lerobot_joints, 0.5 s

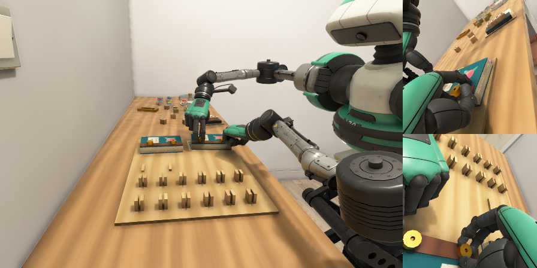R joints 110 70 -99 103 118 -55 -46, 530 -224 49, 3 4 -100, 36 93 5, 9, tips 13 35 123, 28 59 125, 6 58 124, -11 43 56, -22 42 51. L joints 84 22 -89 116 32 -45 47, 422 -181 16, 17 -33 -93, -44 82 -37, 0, tips 33 -78 95, 29 -110 121, 5 -40 64, -10 -37 58, -22 -38 54. Torso joints 147. Base. Camera 626 558 330, -12 -94 -32, -99 11 3
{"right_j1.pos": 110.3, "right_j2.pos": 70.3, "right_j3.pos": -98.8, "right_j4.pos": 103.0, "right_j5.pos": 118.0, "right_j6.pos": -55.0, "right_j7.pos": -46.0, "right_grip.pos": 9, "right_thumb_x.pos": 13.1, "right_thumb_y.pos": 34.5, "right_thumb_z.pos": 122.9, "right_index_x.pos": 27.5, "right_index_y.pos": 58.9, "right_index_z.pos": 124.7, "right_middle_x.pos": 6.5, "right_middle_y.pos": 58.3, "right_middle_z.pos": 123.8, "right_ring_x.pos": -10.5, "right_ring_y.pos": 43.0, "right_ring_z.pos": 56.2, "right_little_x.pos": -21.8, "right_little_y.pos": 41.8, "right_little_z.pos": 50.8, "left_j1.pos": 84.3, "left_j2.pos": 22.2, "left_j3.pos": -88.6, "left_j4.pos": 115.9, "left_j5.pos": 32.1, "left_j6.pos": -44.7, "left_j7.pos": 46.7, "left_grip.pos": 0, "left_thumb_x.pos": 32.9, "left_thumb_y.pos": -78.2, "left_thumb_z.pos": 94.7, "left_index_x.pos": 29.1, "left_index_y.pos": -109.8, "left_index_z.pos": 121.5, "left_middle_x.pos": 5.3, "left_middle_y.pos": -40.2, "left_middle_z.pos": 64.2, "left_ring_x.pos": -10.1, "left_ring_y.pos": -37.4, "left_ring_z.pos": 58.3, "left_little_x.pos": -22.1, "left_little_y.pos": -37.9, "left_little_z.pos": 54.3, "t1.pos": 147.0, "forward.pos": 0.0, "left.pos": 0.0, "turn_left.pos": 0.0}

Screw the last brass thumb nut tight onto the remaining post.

{"right_j1.pos": 110.4, "right_j2.pos": 70.5, "right_j3.pos": -98.8, "right_j4.pos": 103.3, "right_j5.pos": 117.9, "right_j6.pos": -55.1, "right_j7.pos": -45.8, "right_grip.pos": 15, "right_thumb_x.pos": 13.0, "right_thumb_y.pos": 31.6, "right_thumb_z.pos": 123.3, "right_index_x.pos": 27.3, "right_index_y.pos": 62.1, "right_index_z.pos": 125.0, "right_middle_x.pos": 6.2, "right_middle_y.pos": 60.7, "right_middle_z.pos": 123.6, "right_ring_x.pos": -10.4, "right_ring_y.pos": 42.9, "right_ring_z.pos": 56.0, "right_little_x.pos": -21.3, "right_little_y.pos": 41.6, "right_little_z.pos": 51.0, "left_j1.pos": 84.8, "left_j2.pos": 21.6, "left_j3.pos": -89.2, "left_j4.pos": 115.1, "left_j5.pos": 33.3, "left_j6.pos": -45.6, "left_j7.pos": 46.2, "left_grip.pos": 0, "left_thumb_x.pos": 33.6, "left_thumb_y.pos": -78.0, "left_thumb_z.pos": 94.8, "left_index_x.pos": 28.7, "left_index_y.pos": -99.0, "left_index_z.pos": 124.5, "left_middle_x.pos": 5.3, "left_middle_y.pos": -40.1, "left_middle_z.pos": 64.4, "left_ring_x.pos": -10.1, "left_ring_y.pos": -37.6, "left_ring_z.pos": 58.2, "left_little_x.pos": -21.9, "left_little_y.pos": -37.9, "left_little_z.pos": 54.3, "t1.pos": 146.7, "forward.pos": -0.1, "left.pos": 0.0, "turn_left.pos": 0.0}
